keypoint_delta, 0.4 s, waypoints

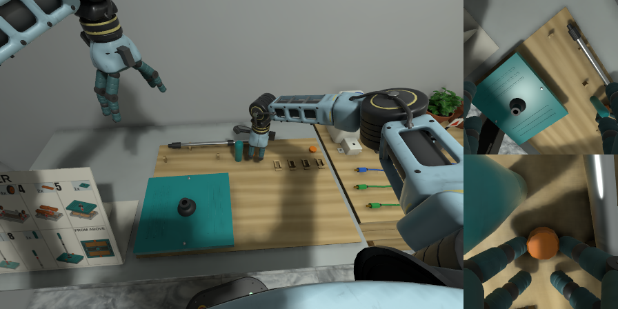R 95 592 463, 0 100 0, 19 0 98, 25, tips 18 -18 132, 19 23 131, -19 17 131, -19 -17 131. L -227 280 385, 0 100 0, 57 0 82, 112, tips 19 66 131, 19 -66 131, -19 -66 131, -19 66 131. Base. Camera 620, 0 79 61, 100 0 0

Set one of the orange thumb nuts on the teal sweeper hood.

R500501500500499496501499504t500500499i500501499m500492500r500508500 L500500500 B500500500
